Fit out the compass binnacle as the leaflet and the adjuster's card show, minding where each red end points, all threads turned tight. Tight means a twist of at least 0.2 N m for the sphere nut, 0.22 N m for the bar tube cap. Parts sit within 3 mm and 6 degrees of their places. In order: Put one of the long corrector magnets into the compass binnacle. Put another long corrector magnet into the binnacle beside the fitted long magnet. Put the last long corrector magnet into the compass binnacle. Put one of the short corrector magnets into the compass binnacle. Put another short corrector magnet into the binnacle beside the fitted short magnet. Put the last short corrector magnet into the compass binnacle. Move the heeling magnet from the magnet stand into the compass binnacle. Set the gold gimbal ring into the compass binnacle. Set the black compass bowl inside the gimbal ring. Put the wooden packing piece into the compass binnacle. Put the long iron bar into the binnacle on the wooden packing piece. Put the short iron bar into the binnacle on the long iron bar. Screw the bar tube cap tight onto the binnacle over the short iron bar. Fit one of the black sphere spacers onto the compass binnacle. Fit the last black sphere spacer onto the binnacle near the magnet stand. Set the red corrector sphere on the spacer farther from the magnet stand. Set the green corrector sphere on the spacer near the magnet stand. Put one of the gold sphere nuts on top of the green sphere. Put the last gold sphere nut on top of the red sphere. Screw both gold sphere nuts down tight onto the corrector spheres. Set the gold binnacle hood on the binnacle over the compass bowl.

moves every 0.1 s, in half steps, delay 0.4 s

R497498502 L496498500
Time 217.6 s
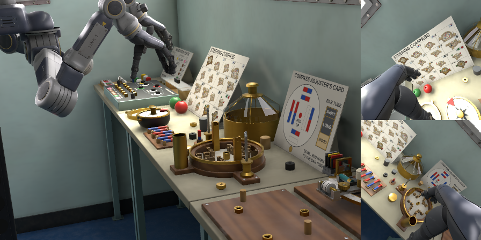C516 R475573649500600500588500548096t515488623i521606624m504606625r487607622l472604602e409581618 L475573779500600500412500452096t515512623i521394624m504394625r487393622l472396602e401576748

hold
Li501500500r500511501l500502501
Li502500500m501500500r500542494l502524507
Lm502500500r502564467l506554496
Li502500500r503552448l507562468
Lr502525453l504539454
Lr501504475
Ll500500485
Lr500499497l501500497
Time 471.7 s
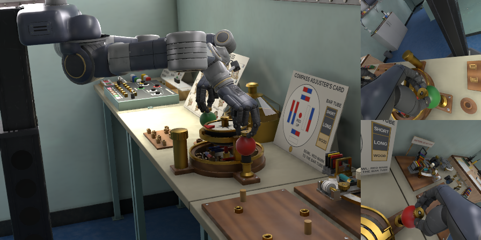C516 R541613611501600500576499434020t511529624i525564626m506564626r490543556l478541551e501546555 L518613687500600499555501583020t519471624i525437625m505436626r490457556l478458551e467566739

R499500503500446500500t503497500i499503499r500497505l501498506 L500500500499444498500m501497500r500503505l501502505
R498498501500444500500t503499500r500499506l500500504 L497500499499444498500t497501500r500501506l500501503e461506537
R497498499500444500500t502500500l500500502 L497498499500446500500r500500504l501502504
R497498499500460500500r500501504l500500502e472492472 L497496499498460501500r500499503
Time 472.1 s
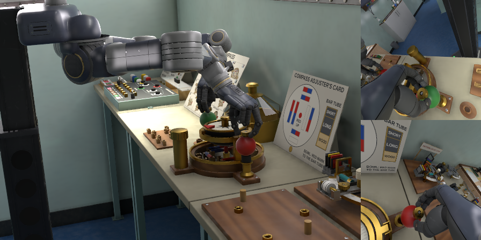C516 R541613611500600500588500452029t512524624i524569626m506569625r490542557l478541551e499545551 L518613687500600500537500593028t519475624i525432625m505432625r490458557l478458552e464567743

Rr500500502 Lr500500502l501501503
R498498501500496500500r500500502 L498500501500496500500r500500502
Rl500500502
Ri500501501m500499500r500500501l501499502 Lr500501501l500500501
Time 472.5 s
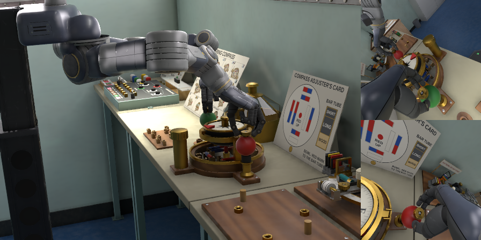C516 R541613611500600499600500491033t515523624i523571625m506570625r490540563l478540556e490544541 L518613687500600500497500600032t516477624i524430625m506430625r490459563l478461557e455569751

R497500499t500504501i500497501m500495500 L497500502t500496500i500504500m500504500
R499502498t500504500i500496500 L497502502
Rt500505500i500494500m500495500 L498502501i500504500
Rt500506500i500494500m500494500 Lt499497500i500504500m500504500
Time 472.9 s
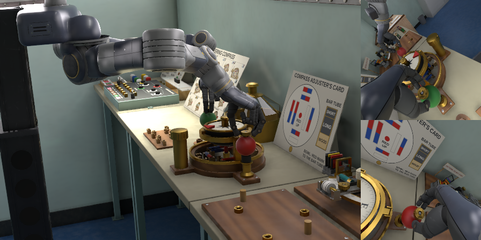C516 R541613611500600499600500495032t515523624i523571625m506570625r490541565l478540558e489543540 L518613687500600500492500600032t515477624i524430625m506430625r490459565l479461559e453569752

Ri500495500m500494500 Lt499497500i500504500
Rt500499500i500494500m500499500 Li500499500m500501500
Rt500503499i500498500m500497499 Lt500501500i500501500
Rt501515496i499493498m500492497r500500499l500501499 Lt501489497i499506498m500505498r500500499l500500499
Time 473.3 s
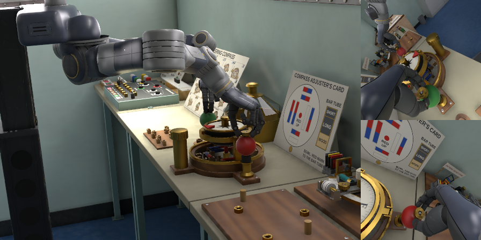C516 R541613611500600499600500495024t515527624i523566626m506565626r490540566l479539559e489543540 L518613687500600500492500600025t516473624i524433625m506433625r490460566l479461560e453570752

Rt502526491i498489495m499487494r500500497l500500497 Lt502478493i498512497m499511496r500500497l501500497
Rt502524492i499490496m499489495l501500497 Lt503472489i498515495m499514494
Ri499490497m499488495r500500497l501500497 Lt503474490r500500497l501499497
Rr500500497l501501497 Lt503474490i498515495m500513495r500500497l501500497
R498498501502508499500 L498498501500508500500
R498496501502518499500i498489497r500500497l500500498 L498496501500518500500r500500497l500500498
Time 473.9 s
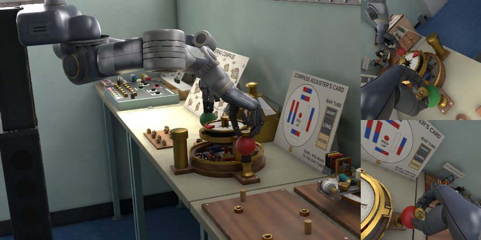C516 R541613611500600499600500495019t515528625i524563626m507563626r490540565l479539558e489543540 L518613687500600500492500600020t515470624i524435625m506435625r490460565l479461559e453570752

R497496499500524500500t503523492i498489496r500500497l500500498 L496496500500524500500r500500497l500500498
R497498499500526500500 L496498500500524500500
R497498499499526498500t505527490i497487495m500486493r500501497l500501498 L496498500500524500500t500474490r500499498l500499498
R496496498499526498500t507530489i497487495m500484493 L494496501500526500500e520490483
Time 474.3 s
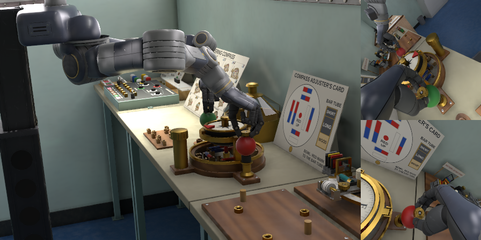C516 R541613611500600500600500494019t515529624i524563626m506563626r490540561l479540555e489543540 L518613687500600500493500600018t515469624i524436625m506436625r490460561l479461555e454570752

R496496498500526500500t508531488i497486495 L494496501500526500500
R496496498498526501500r499501499l500501499 L492498502502528499500t498475490r499499499l500499499
R496496498498526501500t510531488m498483492e520500526 L492498502500528500500
R495496496500526500500 L492498502500526500500t495475490i498516495r499499499l500499499
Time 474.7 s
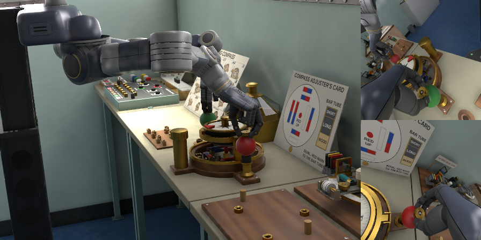C516 R541613611501600500597499474018t512529624i525562625m506563626r490540558l479540552e493544544 L518613687500600500513500599018t518469624i524436625m506437625r491460558l479461553e458570748

R495496496500520500500t512531488r500502499 L490496503500520500500
hold
Rt513532487 Lt493475490r500498499
hold
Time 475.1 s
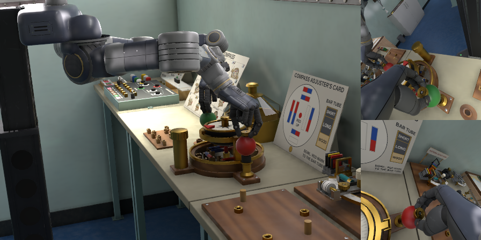C516 R541613611500600500591500458017t510529624i525561625m508563626r490541556l478541551e497545549 L518613687500600500529500596017t520469624i523435625m505437625r490459557l479459551e462568745

R496498500500500500500t514532487 L496498500500500500500t492475490
hold
hold
Lt491475489i498514495
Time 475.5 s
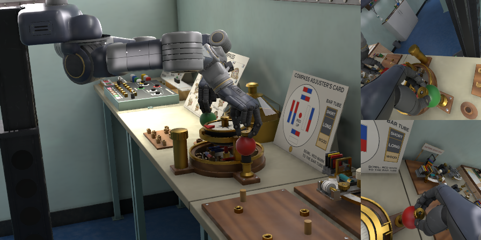C516 R541613611500600500586500449017t510529624i525560625m507563626r490543556l478541551e498545550 L518613687500600499539501592017t520469624i523435625m505437625r490458556l478459551e463568743

hold
R497498499500500500500 L497498499500500500500
Rt512531488i496486495m498481491
hold
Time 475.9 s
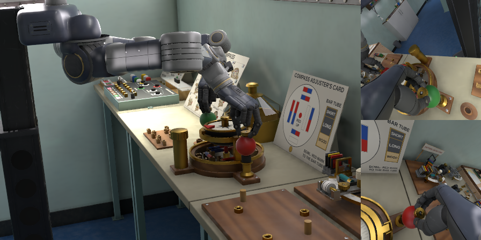C516 R541613612500600500586500450017t513530624i525560625m507564626r490543556l478541551e498546550 L518613687500600499538501592018t519469624i523436625m505436625r490457556l478459551e463568743

hold
R497498499500500500500 L497498499500500500500
hold
hold
Lt499474490
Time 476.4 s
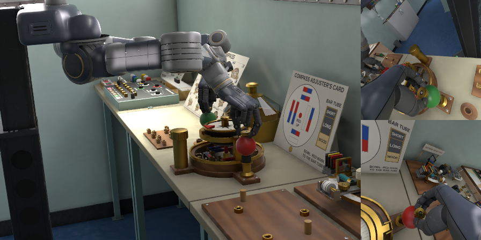C516 R541613612500600500587500450017t514530624i525560625m505564626r490543556l478541551e498546550 L518613687500600499538501593018t513470623i523436625m506437625r490457556l478459551e463568743

Rt510524492i497489496m501486494 Lt499480493i499511496m500509496
R495498496t504508498i499496499m500495498 L494498501502502499500t499493498i500504499m500503499
R494496494497504499500t500499500i500501500m500501500 L492496502t500501500i500499500m500499500
R494496494497502499500t500498500i500502500m499502500 L492496502502500499500t500502500i499498500m500498500
R495496496500492500500t500497500i500503500m499504500 L495496503502494499500t500503500i499496500m500497500
R497498499500472500500t500497500i500503500m499505500 L498498501500474500500t500504500i500496500m500497500
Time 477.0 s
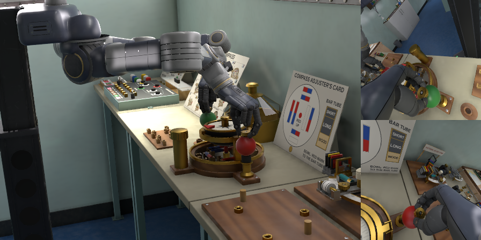C516 R541613612500600500587500451017t514530624i525561625m505564626r490543556l478541551e498546550 L518613687500600498537502593018t513470623i523436625m506437625r490457556l478459551e463568743

R499500503500454500500t500495499i500507499m500505499r500498504l500500503 L502500499500454500500t501504500i500496500m501496500r500502504l500500503
R499500505500446500500t500497499i498506499m501503499l500499503e466492462 L500500500500446500500t502503501m501497500r500501503l500501503e464508530
R499498503500444500500t501498500r500498507l501498506 L497500499500444500500i500499500r500502507l501502506
R497498499500446500500t501500500i499501500m501500500l500499504 L498500501500444500500r500500504l500501504
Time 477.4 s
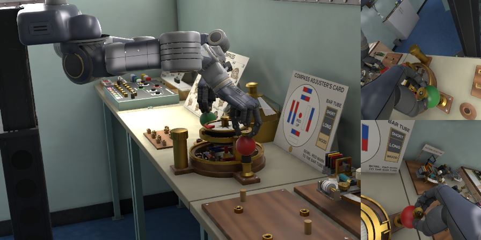C516 R541613611500600500588500453023t514527625i526564626m505566626r490543556l478541551e497545549 L518613687500600500536500593024t513472624i523434625m505433625r490457556l478459551e462568744

R497498499502450499500m501500500l500500503e464496466 L497498499498448501500r500501503l500500503e466502525
R498498501502468499500r500500502l500500502 L497498499498468501500r500500502l500500502
Rr500500502 Lr500500502
Rr500500502l500500502 Lr500500502
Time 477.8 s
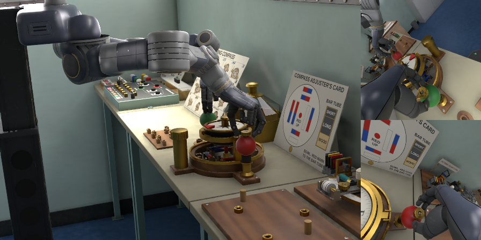C516 R541613611500600499599500489033t514523624i524571625m505570625r490541560l478540554e490544541 L518613687500600500498500600032t514476624i523430625m506429625r490458560l478460554e455570751

Rl500500501 Lr500500502l501500501
Rr500499501
Rl501499501 Lr500501501
Rt500504500i500496500m500495500 Lt501494500i500505500m500505500l500501501
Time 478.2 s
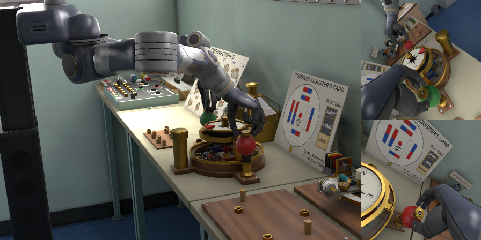C516 R541613611501600500599500514032t515523624i524571625m506570625r490541564l478540557e485543536 L518613687500600499473500596032t514476625i523430625m506429625r490459563l478460558e450570755

R496500500 L496500498
R496502500i500496500 Li500505500m500505500
Rt500503500i500496500m500495500 Lt500495500i500505500m500505500
Rt500503500i500496500m500495500 Lt500500499i500503500m500505500
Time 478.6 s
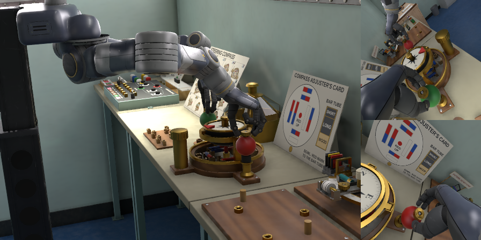C516 R541613611500600500599500514032t515523624i524571625m506570625r490540566l478540559e485543536 L518613687500600499474501596032t514476625i523430625m506429625r490459565l479460559e450570754

Rt500503500i500496500m500501500 Lt500493498i500503499m500503499
Rt500499500i499500500m500499499 Lt502482494i499507497m500507496r500499498l501499498
Rt501510498i499496499m500494498r500500499l500500499 Lt503471489i498512495m499511494r500500497
Rt501519494i498492497m500488496r500500497l500500497 Lt503470488i498513495m499513494l501499497
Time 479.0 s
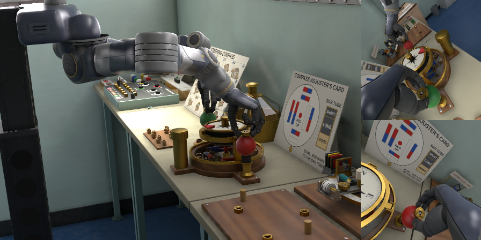C516 R541613611501600500599499513024t515527624i524566625m506566625r490540566l479539560e485544536 L518613687500600499474501596022t515472625i523435626m506434626r490460566l478461560e450570754

Rt502520494i499490497l501500497 Lt503471489r500500497
Rt501520494i499490497m499488496r500500497 Li498513496r500500497l500500498
Rt501519494r500500497l501501497 Lr500500497l500500498
R497498499500506500500 L497496499499506498500r500500497l500500498
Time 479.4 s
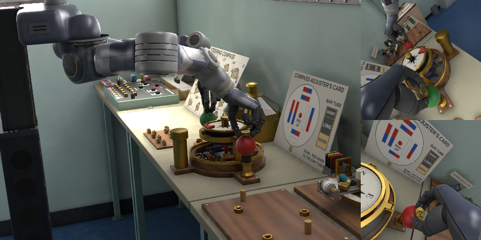C516 R541613611501600500599500513021t515528624i524564625m506564625r490540565l479539559e485544536 L518614687499600499474500596019t515470624i524436625m506436625r490460564l479460558e450570754

R497496499500516500500m500489495r500500497 L497496499499516498500
R497496499500522500500r500500497l500500498 L497496499500522500500t502473489r500499497l500499498
R496496498500524500500t502521493m500488495l500500498 L496496498502526499500
R496496498500526500500t504524492i498490497m500486494r500501498l500500498 L496496498502526499500
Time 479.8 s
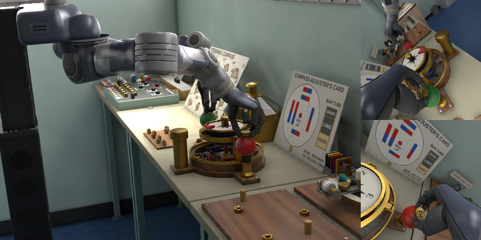C516 R541613611501600500599499513019t516529624i524563625m506564626r490540562l479539556e485544536 L518613687500600499474500596018t515470624i524436625m506436625r490460561l479460555e450570755

R498496497500526500500t505526490i497488496m499485493r500501498l500501498e521498520 L495496499500526500500t499473489i498514495r500499498l500499498e521490488
R497496495500526500500t506528490m499484493 L492496498500526500500
R494496494499526498500t507528489r499501499 L492496498500526500500
R494496494499528498500t508528489l500501499 L493496500500526500500t497473489r499498499
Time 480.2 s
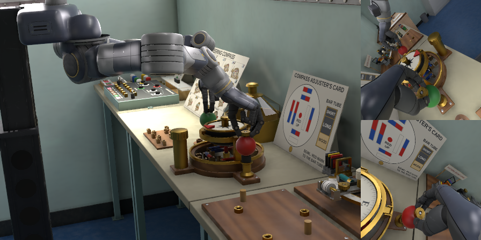C516 R541613611500600500600500496018t513530624i525562625m506564626r490540559l479540553e488544538 L518613687500600500491500600018t518469624i523436625m505436625r490459558l478459553e452571752

R495496496498528501500 L493496500500526500500
R497498495498520501500t509527490i497486495r500502499 L493496500500522500500
R497498495500510500500 Lt495474490
hold
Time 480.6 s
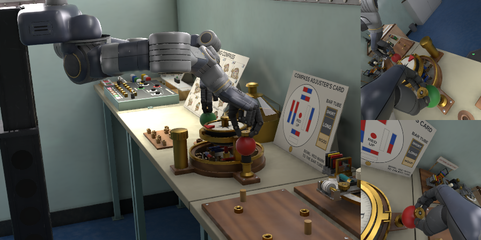C516 R541613611501600500597499477017t512530624i524563625m505564626r490541557l479541551e491545542 L518613687500600499510501599018t519469624i523436625m505437625r490458556l478458551e456570750

Rt511527489 L495496499
hold
Lt494473489
Rt512527489
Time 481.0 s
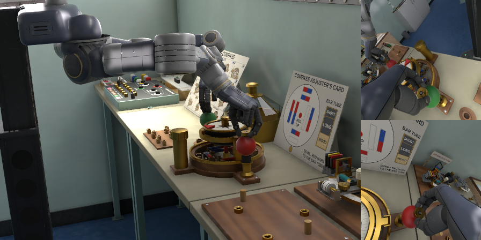C516 R541613611501600500594499466017t511531624i525562625m505563625r490542556l478542551e494546545 L518613687500600499522501598017t519469624i523437625m505437625r490457556l478458551e459569747

Lt493473489
hold
hold
Rt513527489 Lt492474489
hold
hold
hold
Lt491474489i499512496
Rt514528488i496485494
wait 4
Rt509519494i498489497m500490496 Lt496483494i498508497m501509496
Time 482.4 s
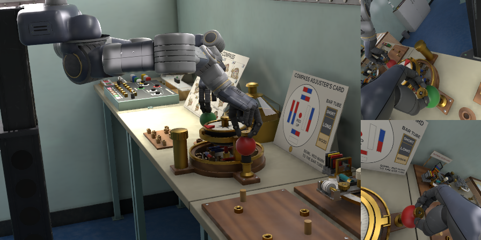C516 R541613611501600500594499466017t512530624i525563625m505563625r490543556l478542551e494546545 L518613687500600499521501598017t517469624i524437625m505436625r490457556l478458551e459569747

Rt502504499i499497499m500498499 Lt498496499i500502499m500502499
Rt500499500i500501500m500501500 Lt500501500i500499500m500499500
Rt500498500i500503500m500502500 Lt500502500i500498500m500497500
Rt500497500i500503500m500504500 Lt500502499i500496500m500497500
Rt500495500i500505500m500506500r500500501l500500501 Lt499505499i500494500m500495500r500501501l500500501
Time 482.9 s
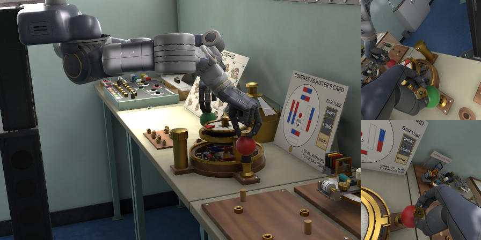C516 R541613611501600500594499466018t514530624i525564625m505563625r490543556l478542551e494546545 L518613687500600499521501598018t516469624i524437625m505436625r490457556l478458551e459569747

R498498501t501494500i499506500m500507500r500500503l500499503 Lt499506500i500494501m501496500r500502504l500501504
Rt501496500i499503500r500499503l501497504 Lr500501503l500501503
Rt501498500m501502500r500498507l501498505 Lt499502500r500502506l501502505
Rr500499504l500499503 Lt499500500m501499500r500500504l500500503
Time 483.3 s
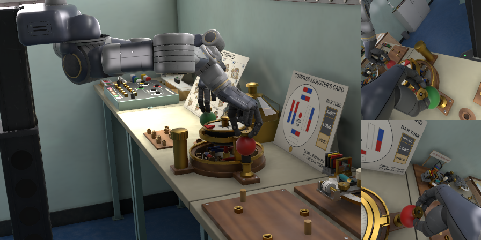C516 R540613610501600500594499466024t513527624i525567625m505566625r490543556l478542551e494546545 L517613687500600499522501598025t517473624i524434624m504433625r490457556l478458551e459569747

Rr500500504l500500502 Lr500500504
Rr500500502l500500502 Li500499500r500500502l500500502
Rr500500502l501499502 Lr500500502
Rr500500502l501500502 Lr500500502
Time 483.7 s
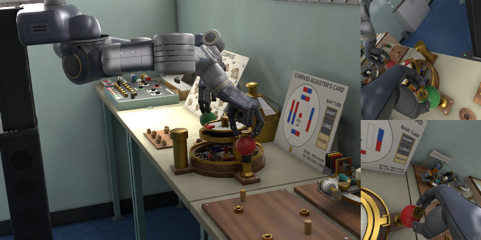C516 R541613611500600500594500466034t514522624i524571625m506571625r490541561l479539555e494546545 L517613687500600499522501598034t515478624i524429625m505429625r490459561l478460556e459569747

Rr500500502l500500502 Lr500500502l501500501
Rr500499501
Rr500499501 Lr500501501
Ll500501501
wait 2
Ll501500500
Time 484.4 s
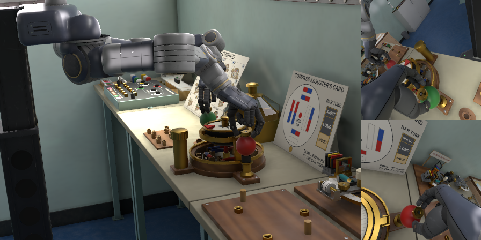C516 R541613611500600500594500466034t514522624i524571625m506571625r490540566l478539559e494546545 L517613687500600499522501598034t515478624i524428626m506429625r490460566l478461559e459569747

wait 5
R499470498500498500500e496476500 L499466503500498500500t500506500i500494500m500494500
R501444490500494500500e483470487 L507436508500490500500t500510500i500490500m500490500
R509438469500478500500e458496457 L523430523500470500500
R520444444500464500500e434508435 L542440540500452500500
R526452431500456500500e424510434 L555456546500442500500
R531460426500452500500e420508440 L559470549500438500500
R530468429500452500500e431510455 L561480552500436500500
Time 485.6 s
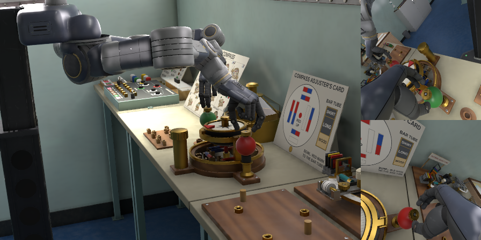C516 R541607610500600500595499468034t514522624i524571625m506571625r490540566l478539559e492542544 L519606688500600499519501598044t515482624i524423626m506424625r490460566l479461559e459566748

R527472435500456500500 L561486552502436499500
R520476451499464498500 L559488553502436499500e494476506
R512482465499474498500 L559490553500434500500e499474503
R505490481499486498500 L559492553499434498500e502476499
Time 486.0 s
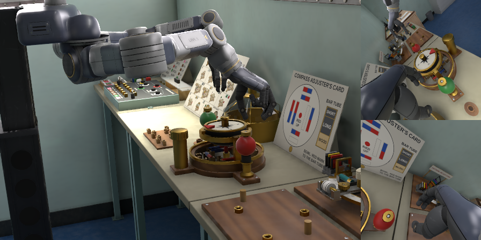C516 R547597596500600500600500499034t514522624i524571625m506571625r490540566l478539559e476543530 L530596697500600499477501597054t515488624i524419626m506419625r490460566l479461559e457560751

L558494551501436497500
L557496550502438499500
L553502546500444500500
L538512533500458500500
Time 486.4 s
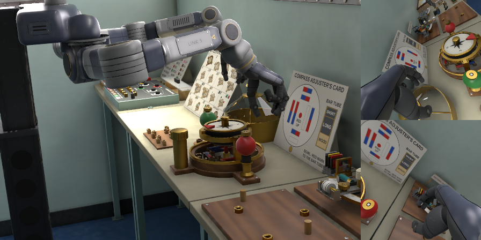C516 R552591584500600500597500526034t514522624i524571625m506571625r490540566l478539560e467547525 L544593709499600499433500574054t515488624i524419626m506419625r490460566l479461559e456555752

L523520519502474499500
L510514508502486499500
hold
hold
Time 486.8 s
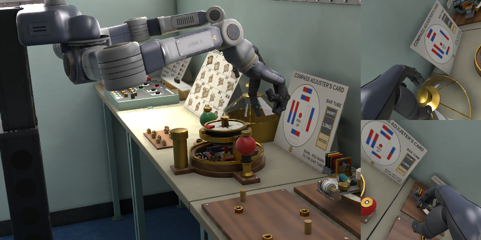C516 R552591583501600500596499527034t514522624i524571625m506571625r490540566l478539560e467547524 L557593720500600499407500536054t515488624i524419626m506419625r490460566l479461559e458550750

hold
L496506500
L495514499e500502500
L497528499e503508498
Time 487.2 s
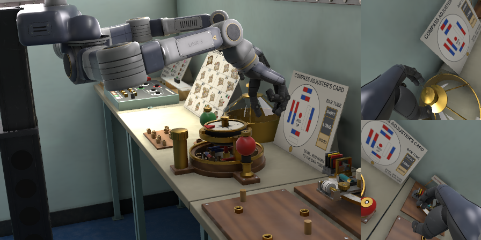C516 R552591583501600500596499527034t514522624i524571625m506571625r490540566l478539559e467547524 L561596723500600499403500523054t515488624i524419626m506419625r490460566l479461559e460550748

L497538499
L497540499
L496532500
L497518502
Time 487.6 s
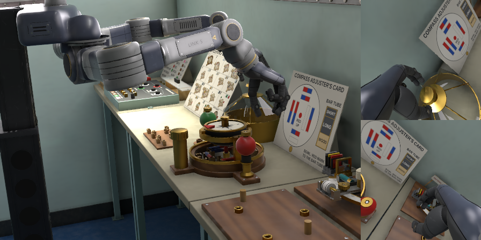C516 R552591583501600500596499527034t514522624i524571625m506571625r490540566l478539560e467547524 L561597723500600500403500523054t515488624i524419626m506419625r490460566l479461559e460551749

hold
hold
L497498499
Lt500495500i500504500m500504500
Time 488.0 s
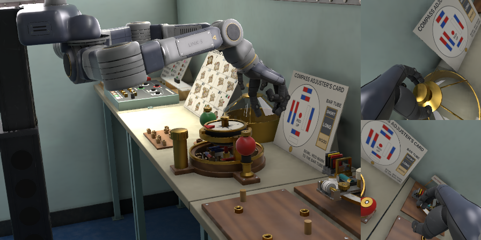C516 R552591583501600500596499527034t514522624i524571625m506571625r490540566l478539560e467547525 L561605722500600500403500523054t515488624i524419626m506419625r490460566l479461559e459555749

Lt500494500i500505500m500505500
L497500499i500505500
Lt500496500i500505500m500505500
Lt500497500i500505500m500505500
Lt500497500i500506500m500505500
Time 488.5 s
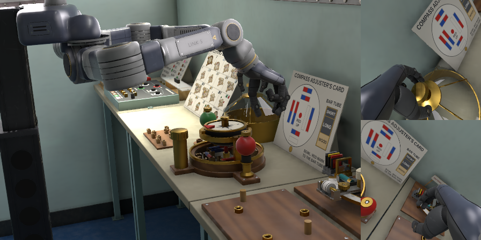C516 R552591583501600500596499527034t514522624i524571625m506571625r490540566l478539560e467547524 L561606722500600500403500523050t515486624i524420626m506420625r490460566l479461559e459555749

Lt500497500i500506500m500505500
Lt500497500i500506500m500505500
Lt500496500i500506500m500505500
Lt500496500i500506500m500505500
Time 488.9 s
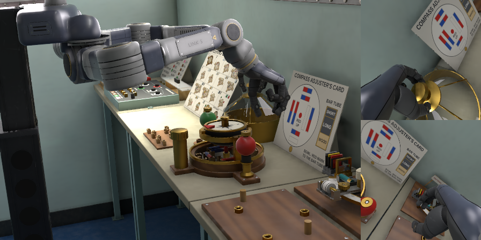C516 R552591583501600500596499527034t514522624i524571625m506571625r490540566l478539560e467547524 L561607722500600500403500523039t515481624i524427626m506427625r490460566l479461559e460555749

Lt500496500i499501499m500502500
Li499504499
Lt501488498i499508498m500505498r500500498l500500498
Lt502480495i498512497m500510496r500500497
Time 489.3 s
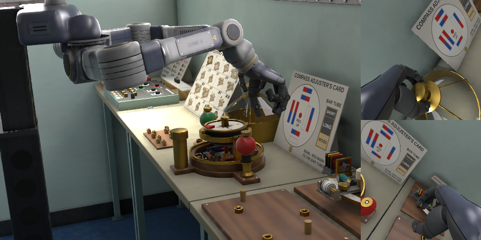C516 R552591583501600500596499527034t514522624i524571625m506571625r490540566l478539559e467547524 L561607722500600500403500523030t515477624i524433626m506432625r490460566l479461559e460555749

Lt502479493i498513496m500511495l501500497
L497498502t502478494i498514496m499512496r500500497
L497494502r500500497l501499497
L497470502
L497440502m500511496r500500497l500500498
L496408498l500500498e503452494
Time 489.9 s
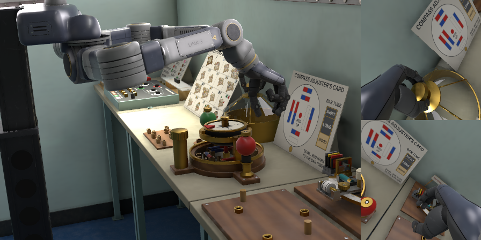C516 R552591583501600500596499527034t514522624i524571625m506571625r490540566l478539560e467547524 L561607722500600500403500523025t515474624i524434625m506434625r490460563l479461557e459555749

R495496499500500500500 L493386492r500499497l500500498e507444489
L490386487e508450486
L490398483r500499498l500499498e507454484
L488412477e502458485
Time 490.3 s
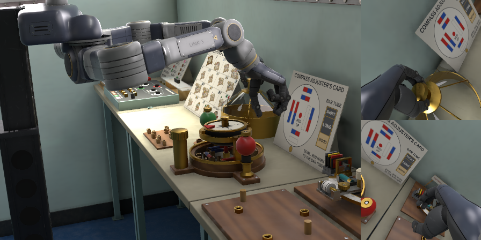C516 R553591584501600500596500527034t514522624i524571625m506571625r490540566l478539560e467547524 L561600723500600500403500523025t515474624i525435625m506434625r490460560l479460554e459553749

L484422470e501462486
L478434459r500499499l500499499e502468487
L473442451499502498500e501470490
L470452441e497468490
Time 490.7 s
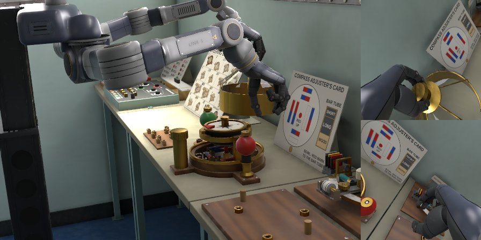C516 R552591583500600500596500527034t514522624i524571625m506571625r490540566l478539559e467547525 L560581721500600500403500523025t516474624i525435625m506434625r490459558l479460552e459542748

L467460433t501479493r499499499e500474488
L464468428e506490490
L463472422499500498500e508498490
R496500500 L461478418e508488486
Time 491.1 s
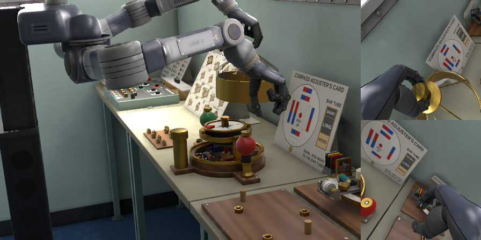C516 R553591583500600500596500527034t514522624i524571625m506571625r490540566l478539560e467547525 L556566711501600499403501524025t516474624i525435625m506434625r490458556l478458551e459535746

L460480417499500498500e514490480
L459480415e519498477
L457482412
L458488413499500498500e527502470
